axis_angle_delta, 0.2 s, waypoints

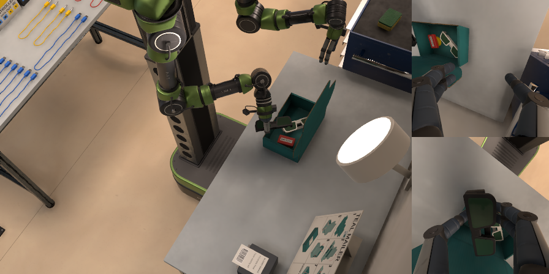R 344 -81 148, 1 -1 -100, -61 79 -1, 31, tips 0 -24 145, 12 24 146, -12 24 146. L 443 301 230, 0 -34 -94, 0 94 -34, 90, tips 0 54 146, 12 -53 146, -12 -53 147. Base. Camera 821 -953 1832, -34 37 -86, 85 51 -12

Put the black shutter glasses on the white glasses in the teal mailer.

right position: 3.9 6.9 -1.1; rotation: 0.07 -0.02 1.00 6.0; gripper: 1.6; thumb: 0.0 1.6 -0.5; index: 0.0 -1.4 -0.4; middle: 0.0 -1.3 -0.4
left position: 0.0 0.0 0.0; gripper: 9.1; thumb: 0.0 0.0 0.0; index: 0.0 0.0 0.0; middle: 0.0 -0.1 0.0
base: 0.0 0.0 0.0
